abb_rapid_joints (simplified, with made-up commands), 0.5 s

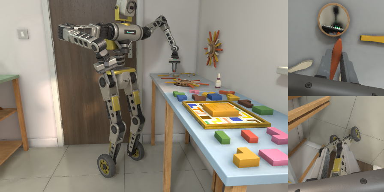R joints 70 80 -83 88 -69 79 20, 382 -411 941, -8 39 -92, -30 -89 -35, 28. L joints 18 118 -82 108 -68 28 106, 139 562 881, -1 0 -100, -80 -60 0, 18. Torso joints 467. Base. Camera 1255 -1100 1145, -65 71 -26, 74 67 0
T_ROB_R: MoveAbsJ [70.1,80.0,-83.4,87.9,-69.1,79.3,19.6], v10, fine, tool0;
T_ROB_R: g_MoveTo 27.9;
T_ROB_L: MoveAbsJ [18.5,118.4,-81.5,108.4,-67.7,28.5,105.9], v10, fine, tool0;
T_ROB_L: g_MoveTo 17.9;
Set_torso [467.1];
Set_base [0.0,0.0,0.0];

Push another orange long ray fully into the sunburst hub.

T_ROB_R: MoveAbsJ [70.0,79.9,-83.4,87.9,-69.1,79.2,19.6], v10, fine, tool0;
T_ROB_L: MoveAbsJ [6.6,114.8,-59.7,124.6,-96.7,33.9,139.5], v300, fine, tool0;
T_ROB_L: g_MoveTo 14.3;
Set_base [0.0,-0.1,0.0];
